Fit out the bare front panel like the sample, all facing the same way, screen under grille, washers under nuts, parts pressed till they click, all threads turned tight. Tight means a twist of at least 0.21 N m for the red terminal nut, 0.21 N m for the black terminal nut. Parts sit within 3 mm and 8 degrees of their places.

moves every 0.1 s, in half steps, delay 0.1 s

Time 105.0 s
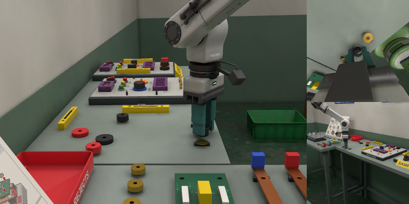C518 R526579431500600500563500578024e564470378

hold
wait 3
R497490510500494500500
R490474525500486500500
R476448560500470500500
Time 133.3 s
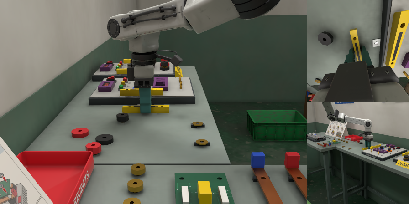C518 R491580472500600500502500600025e543500411

R500498500500500500475
hold
R500500500
hold
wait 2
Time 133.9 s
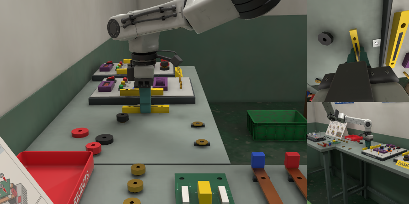C518 R491580472500600500502500600015e543500411

hold
hold
R500488502e492490497
R501474508
R500450528
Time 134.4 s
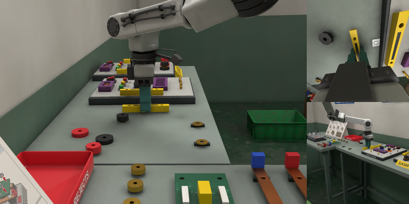C518 R491576473500600500502500600015e542498410

R498432554
R498436586
R498456610e439494570
R497478624e438500588
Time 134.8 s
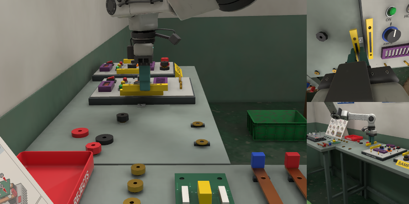C518 R491565493500600500502500600015e533496419

R497492626e447504599
R499500626500502500500e455502603
R497500626e460498607
R497500626e466494610
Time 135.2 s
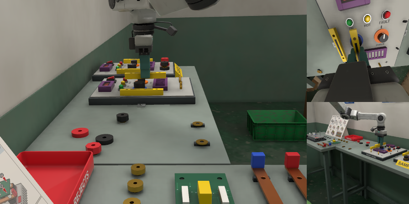C518 R490564516501600499503501600015e522496441

R497500624e472490610
R496498616e478486607
R497500602e487484595
R497502570
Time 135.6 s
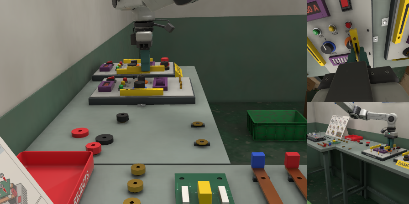C518 R490565541501600499503501600015e517493464

R497508536
R497514512
R500520504
R498514500
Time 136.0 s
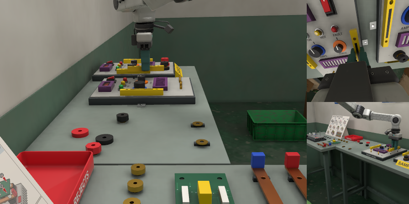C518 R489568546500600500503500600015e517493470

R498506498
hold
hold
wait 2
R500506500
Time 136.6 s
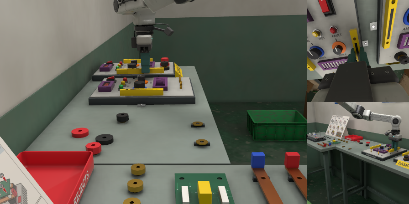C518 R489568546500600500503500600015e518494470

R500512500
R502512500
R502510500
R500512500
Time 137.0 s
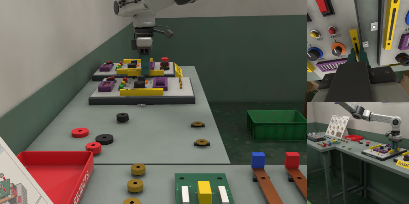C518 R489571546500600500503500600015e518495470

R500514500
R500514500
R500510500
R500510500
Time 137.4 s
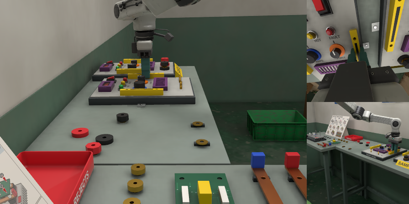C518 R489573546500600500503500600015e519495471

R500514498
R502516498
R502520498
R502522498
R502526498
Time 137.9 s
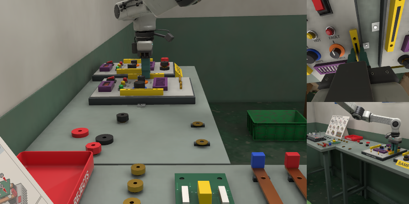C518 R489573546500600500503500600015e519496471

R502530496
R502534496
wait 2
R502518498500500500509
R500504500500500500510
R500500500500500500507
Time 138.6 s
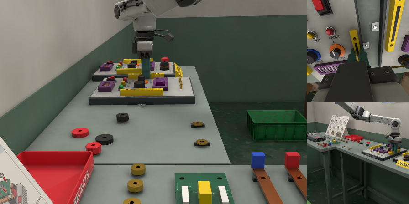C518 R489573546500600500503500600015e519496471

hold
hold
hold
hold
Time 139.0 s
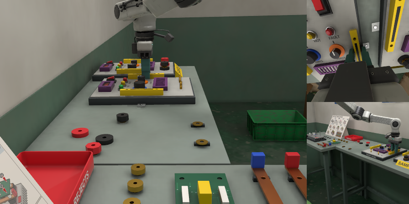C518 R489574546500600500503500600022e519496471

R500498500
R500488500e492490497
R500476498
R499454488
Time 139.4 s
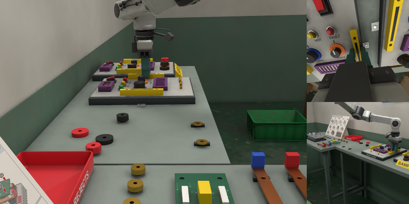C518 R489571546500600500503500600022e518494470

R496440472500500500526
R488448437
R483468401e501498406
R481486374e512502387
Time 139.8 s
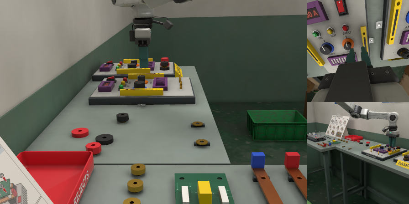C518 R487561533499600501503499600022e517493456

R478496362e522504383
R478502358e532504386
R478500356e536498390
R478500356e539494397
